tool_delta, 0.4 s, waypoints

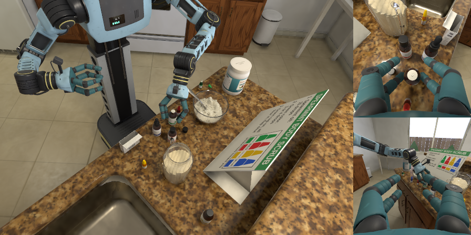R -238 563 581, 97 7 22, 23 -7 -97, 45, tips 19 -31 131, 19 31 131, -19 31 131, -19 -31 131. L 32 700 526, -17 73 -66, -97 1 26, 46, tips 19 31 131, 19 -31 131, -19 -21 130, -19 22 131. Base. Camera 1681, 6 80 60, 100 -7 0

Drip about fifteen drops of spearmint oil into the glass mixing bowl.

R500500500500500500501t500500500i500500500m500500500r500500500 L491501510500500500499t500500500i500501500m500516494r500483494
